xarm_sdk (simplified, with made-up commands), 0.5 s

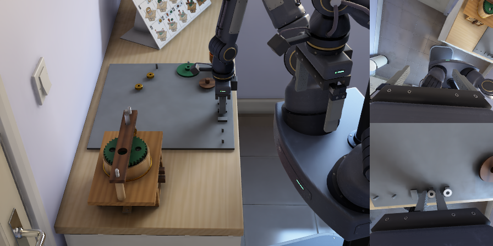R 246 -374 27, 0 0 -100, -30 -96 0, 21. L 267 219 493, 0 0 -100, 0 -100 0, 110. Base. Camera 653 864 1070, -17 -74 -65, -97 25 -4
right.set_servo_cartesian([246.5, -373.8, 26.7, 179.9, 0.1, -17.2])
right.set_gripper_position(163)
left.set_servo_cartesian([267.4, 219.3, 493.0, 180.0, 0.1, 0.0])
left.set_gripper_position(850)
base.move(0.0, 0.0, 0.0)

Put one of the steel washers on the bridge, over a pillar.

right.set_servo_cartesian([254.9, -366.4, 46.2, 179.9, 0.1, -17.2])
right.set_gripper_position(0)
left.set_servo_cartesian([267.6, 219.1, 493.0, 180.0, 0.0, 0.0])
base.move(-0.1, -0.1, 0.0)
